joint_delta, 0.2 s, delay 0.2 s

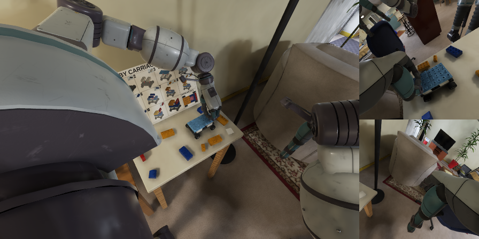R joints 56 9 -46 122 6 -115 49, 596 73 1000, 0 0 -100, 100 0 0, 119, tips 21 -14 152, 30 130 154, 6 130 155. L joints 78 79 -85 103 118 -54 -84, 517 409 829, 0 0 -100, -1 100 0, 0, tips 24 -48 134, 28 -66 136, 8 -54 92. Torso joints 497. Base. Head 58 53. Camera 143 63 1456, 31 51 -80, 85 -52 0

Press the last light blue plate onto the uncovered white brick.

Ri500500500m500500500 L490492498491498507495501t500499498i500502499m500500496 B500500500
